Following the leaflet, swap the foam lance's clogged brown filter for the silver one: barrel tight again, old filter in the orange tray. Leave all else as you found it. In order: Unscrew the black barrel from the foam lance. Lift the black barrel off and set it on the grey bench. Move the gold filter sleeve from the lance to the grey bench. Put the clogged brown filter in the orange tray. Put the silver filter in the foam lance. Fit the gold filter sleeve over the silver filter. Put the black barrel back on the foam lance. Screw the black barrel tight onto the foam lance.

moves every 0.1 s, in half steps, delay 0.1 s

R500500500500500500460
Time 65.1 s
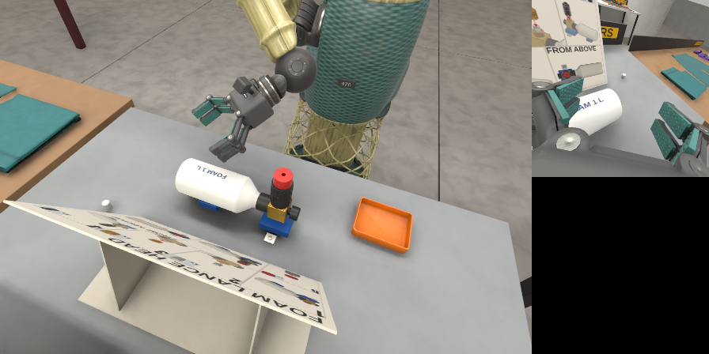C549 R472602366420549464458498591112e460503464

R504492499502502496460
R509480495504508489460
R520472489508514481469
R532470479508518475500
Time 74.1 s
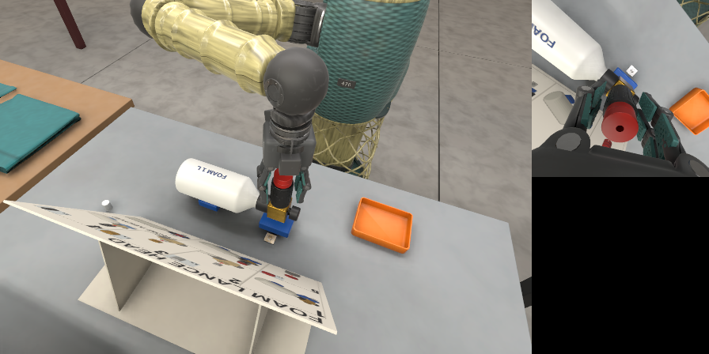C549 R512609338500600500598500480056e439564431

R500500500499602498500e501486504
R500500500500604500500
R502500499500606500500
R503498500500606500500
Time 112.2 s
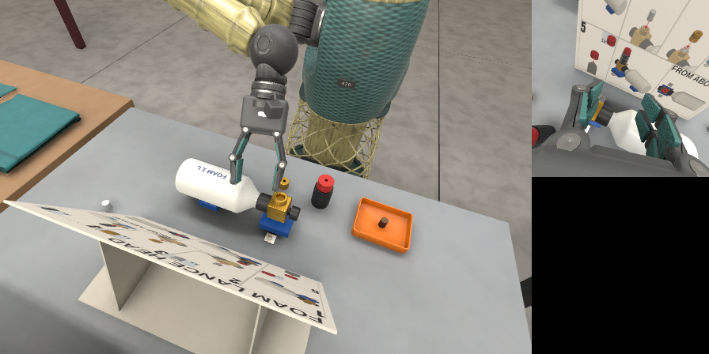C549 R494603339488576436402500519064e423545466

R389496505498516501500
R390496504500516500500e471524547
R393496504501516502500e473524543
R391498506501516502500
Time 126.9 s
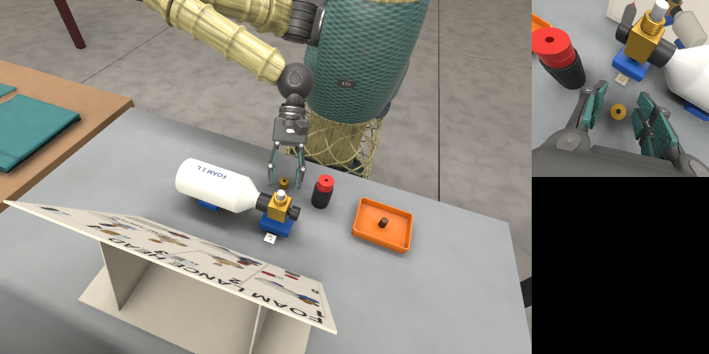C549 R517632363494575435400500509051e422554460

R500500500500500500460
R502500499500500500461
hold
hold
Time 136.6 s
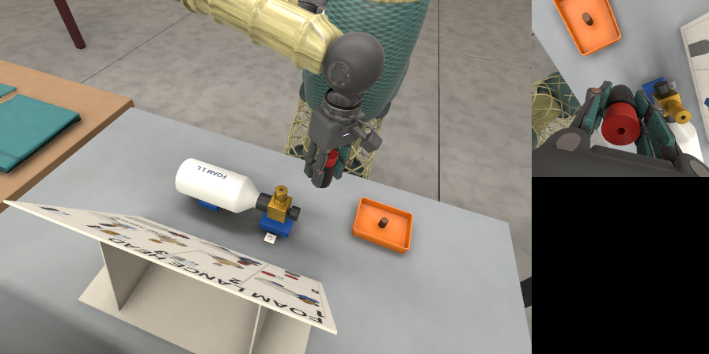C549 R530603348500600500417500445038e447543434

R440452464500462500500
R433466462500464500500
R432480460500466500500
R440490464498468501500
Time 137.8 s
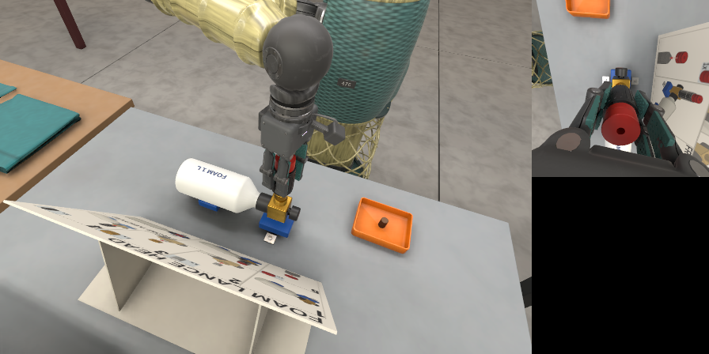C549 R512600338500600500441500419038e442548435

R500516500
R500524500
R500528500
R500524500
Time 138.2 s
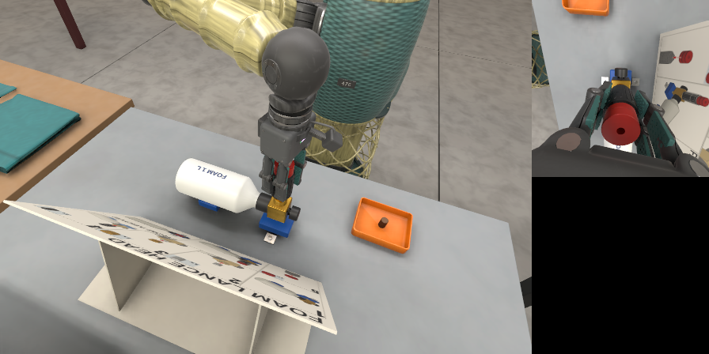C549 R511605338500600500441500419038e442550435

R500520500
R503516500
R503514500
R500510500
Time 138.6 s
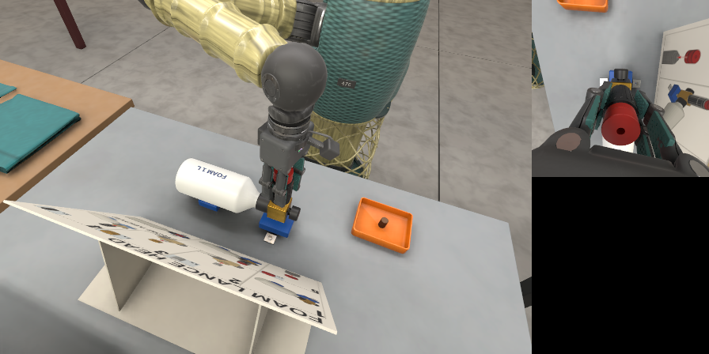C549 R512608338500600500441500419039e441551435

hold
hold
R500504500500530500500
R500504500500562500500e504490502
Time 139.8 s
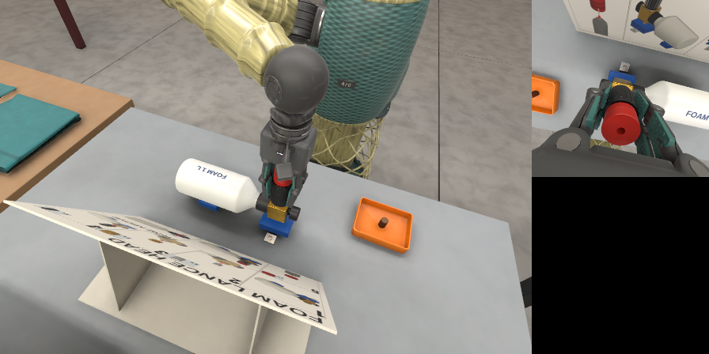C549 R512609338500600500419500558038e447539437

R499504498499610498500
R500504500499610498500
R500504500499610498500
R500504500499610498500e519468508
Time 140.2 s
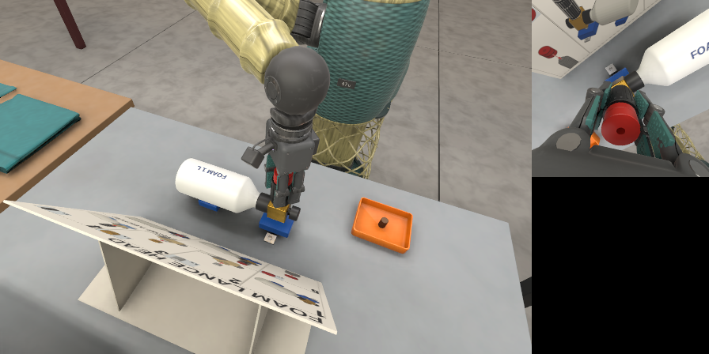C549 R512609337500600500487500599038e452530439

R498504501499600498500
R498504501499584498500
R498504501499554498500
R498504501498524501500
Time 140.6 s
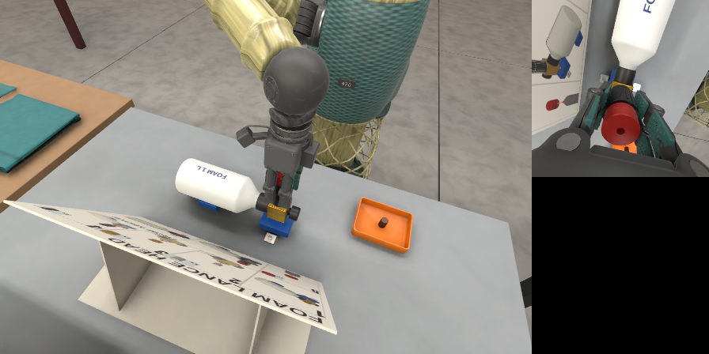C549 R512609337500600500546500589038e456525440

hold
hold
R498504501500500500518
hold
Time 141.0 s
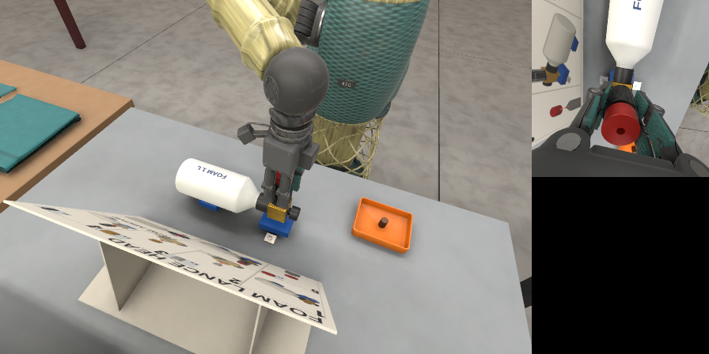C549 R512609337500600501548499588039e456524440

hold
hold
R503498500498498501500
R503498500498476501500
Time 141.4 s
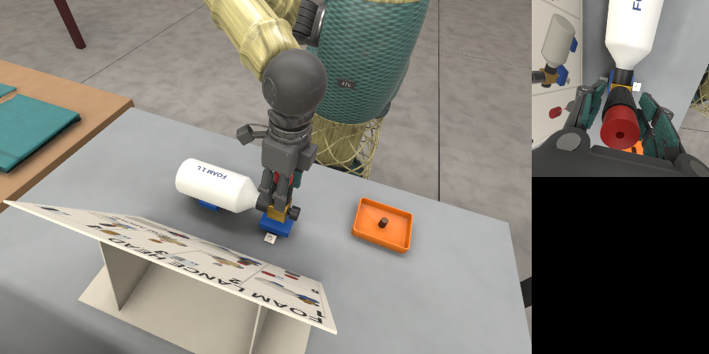C549 R512609338500600500548500588057e456524440

R500498500500446500500
R500500500500420500500
R500500500500402500500
R503498500500394500500
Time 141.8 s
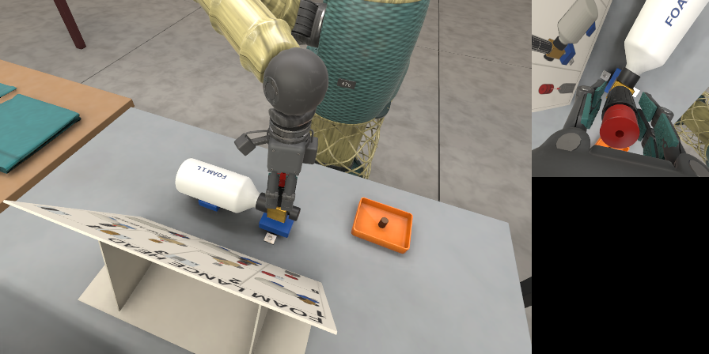C549 R512609338500600500484500599057e452530439

R500500500500392500500
R500500500500394500500e474544490
R500500500500396500500
R500500500500396500500
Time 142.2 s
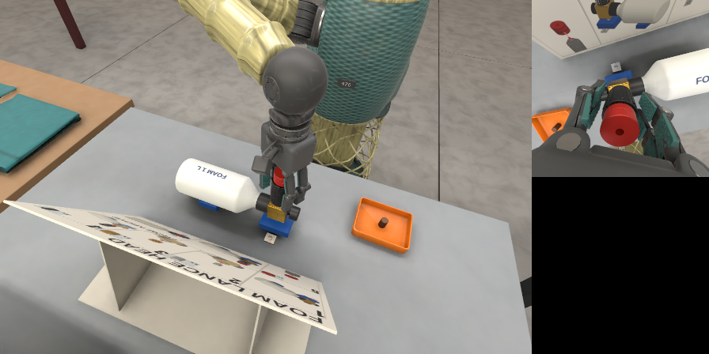C549 R512609337500600500419500558057e447539437

R503500500500394500500
R503498500501394502500
R500500500501394502500
R500500500500396500500
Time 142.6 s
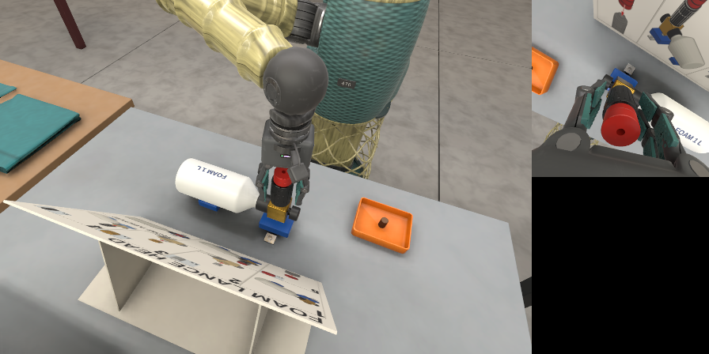C549 R512609337500600500400500492057e444545436

R501500502500396500500e487534493
R500500500500396500500
R502500499500394500500
R500500500500394500500
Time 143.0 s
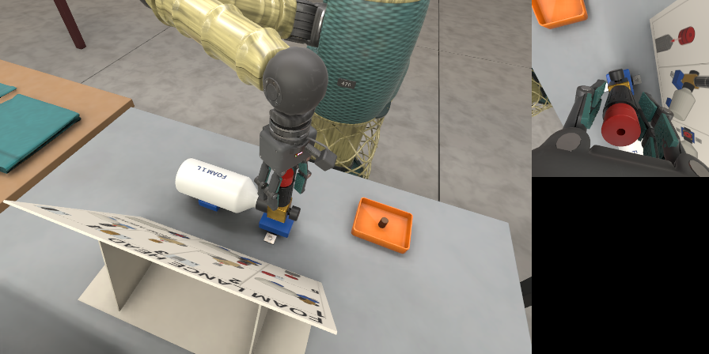C549 R512609337500600500435500424057e441552434

R501500502500396500500
R500500500500396500500
R502500499500394500500e494528492
R503498500500396500500
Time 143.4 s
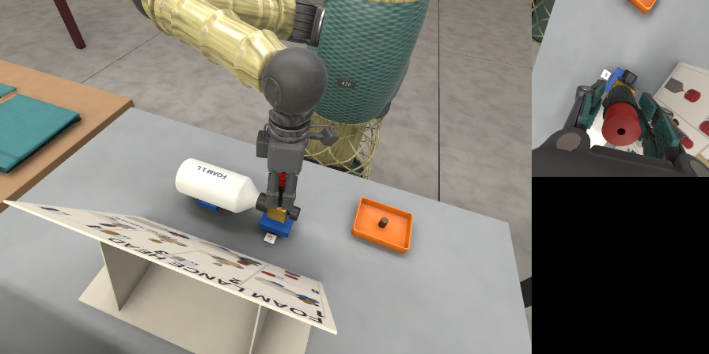C549 R512609337501600500518500402057e440557433

R501500502498396501500
R501500502498394501500
R500500500501394502500e497526493
R502500499501394502500
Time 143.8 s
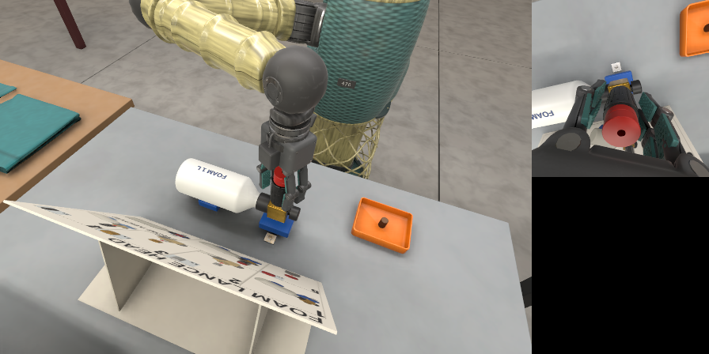C549 R512609338500600500577500436057e439562432

R502500499500396500500
R501498502500396500500
R500498500500402500500
R500500500500414500500
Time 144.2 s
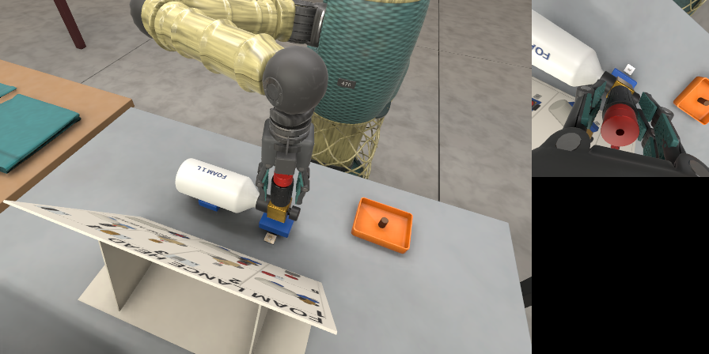C549 R512608338500600500600500508057e438566431

R500500500500442500500
R501500502498476501500
hold
R502500499500500500460
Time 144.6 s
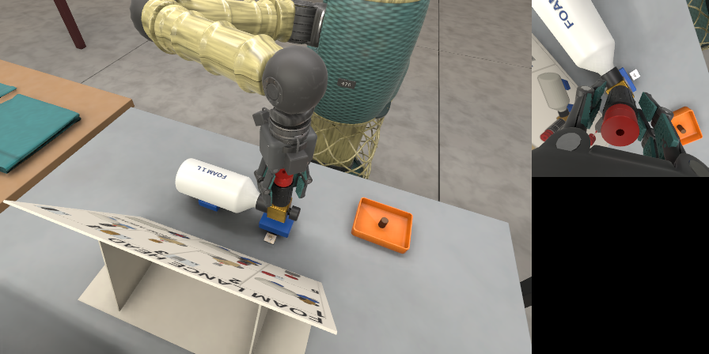C549 R512609338500600500594500533057e438567431

R502498499500500500460e500508497
R500500500500500500460
R501500502500502500461
hold
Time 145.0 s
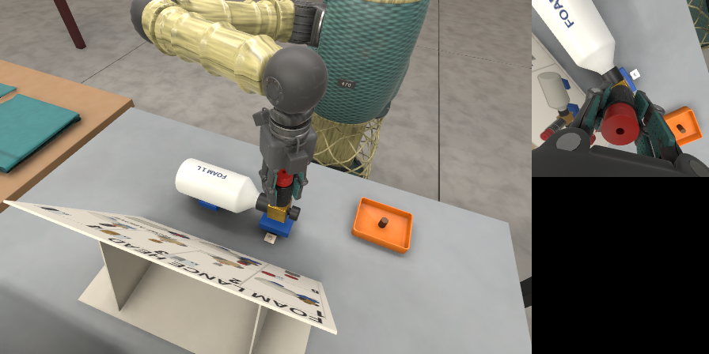C549 R512608337500600500594500533038e438568430

R501500502500520500500
R501500502500550500500
R501500502500576500500
R501500502502596499500
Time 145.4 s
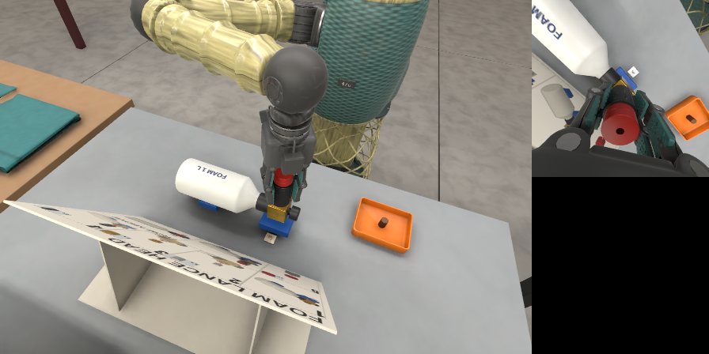C549 R512609337500600500600500501038e438566431

R501500502502604499500
R501500502502606499500e503484503
R501500502502606499500
R501500502502606499500
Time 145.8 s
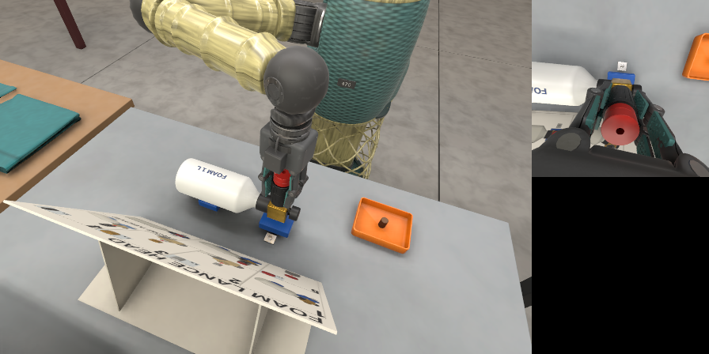C549 R512609337499600500572500430038e439561432

R501500502500606497500
R501500502499606498500e502484506
R501500502499606498500
R501500502499608498500
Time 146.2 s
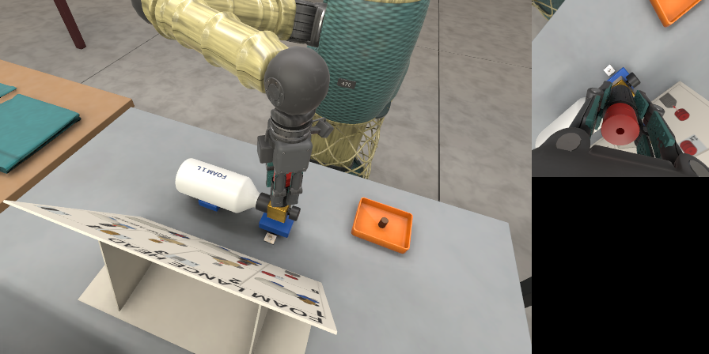C549 R512609337499600500501500400038e440557433

R501500502499606498500
R501500502499606498500
R501500502499606498500
R501500502499606498500e503480507
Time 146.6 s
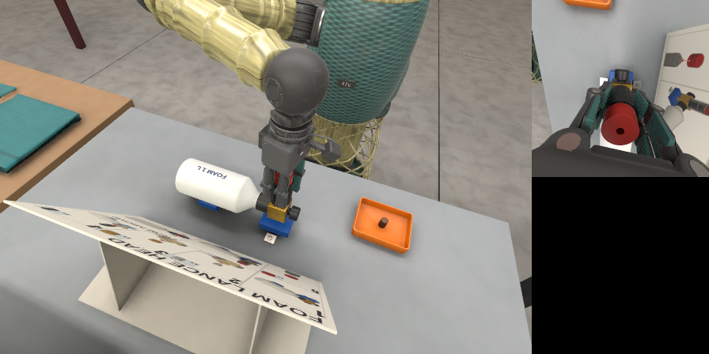C549 R512609337500600501423500437038e442550434

R501500502499606498500
R501500502497606500500
R501500502497606500500
R501500502497606500500
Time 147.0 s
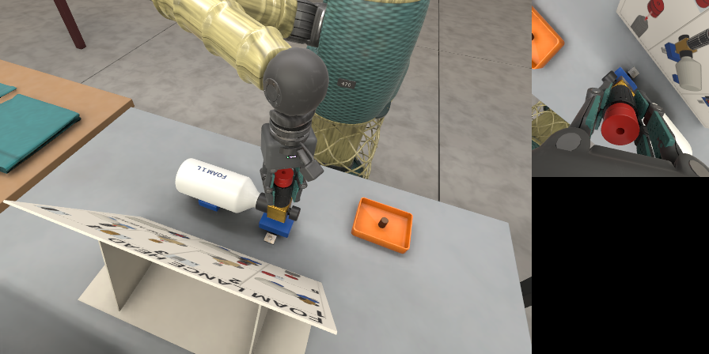C549 R512609337500600501400500501038e444545436

R501500502497606500500
R501500502498606501500e512472508
R501500502498606501500
R500500500498606501500
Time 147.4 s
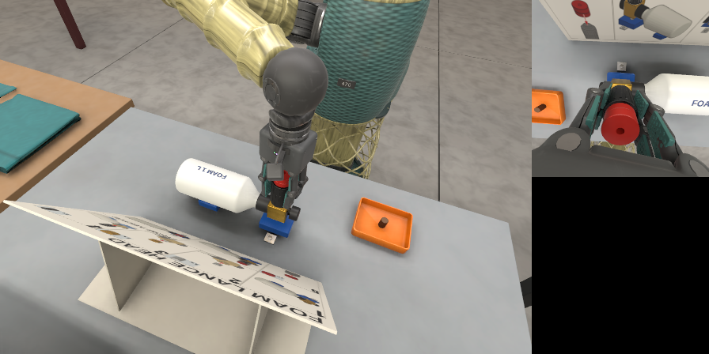C549 R512609337500600501430500572038e447539437

R500500500498606501500
R500500500498606501500
R500500500498608501500
R500500500498602501500
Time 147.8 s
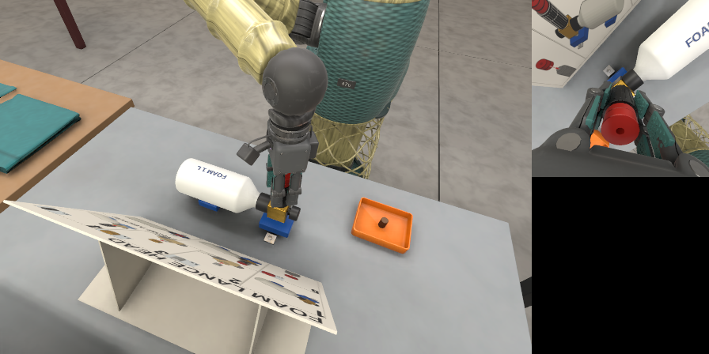C549 R512609337501600500503500600038e452530439

R500500500498590501500
R500500500498562501500e514480504
R500500500498528501500
hold
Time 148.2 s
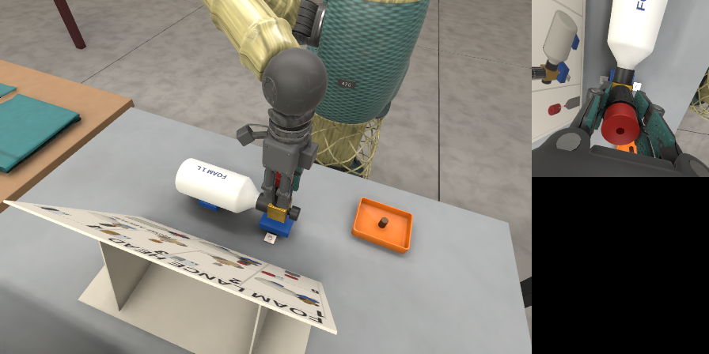C549 R512609337500600500548500588038e455526440

hold
R500500500498500501518
hold
hold
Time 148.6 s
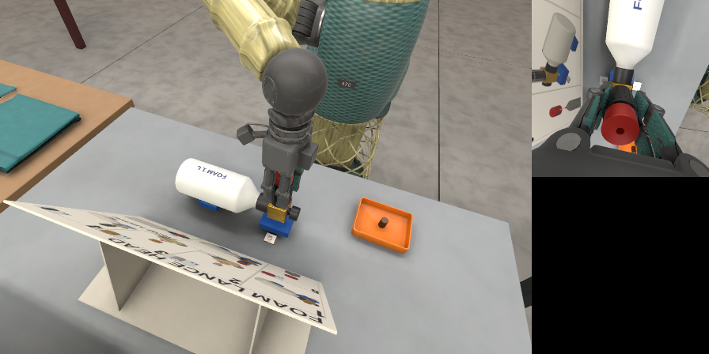C549 R512609337500600500548500588054e455526440

hold
R501500502500494500500
R501500502500468500500
R500500500500438500500
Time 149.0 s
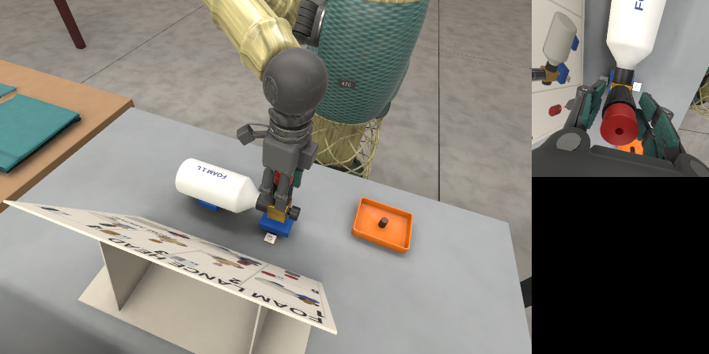C549 R512609338500600500533500595056e454526440

R499500498500414500500
R502500499500398500500
R503500500501392502500
R501500502501394502500
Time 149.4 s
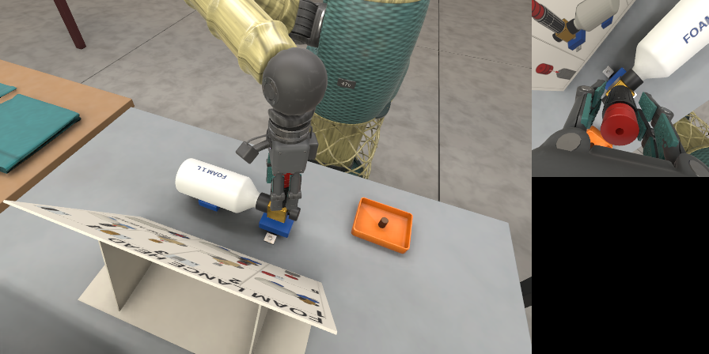C549 R512609338500600500468500595056e450534438

R500500500500396500500
R500500500500396500500e478540492
R500500500500396500500
R500500500500396500500
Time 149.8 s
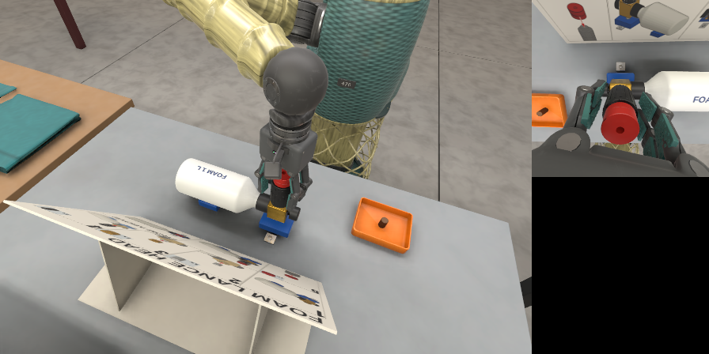C549 R512609338500600500410500544056e445542437

R503500500500394500500
R503500500500396500500
R502502499500396500500
R500500500500394500500
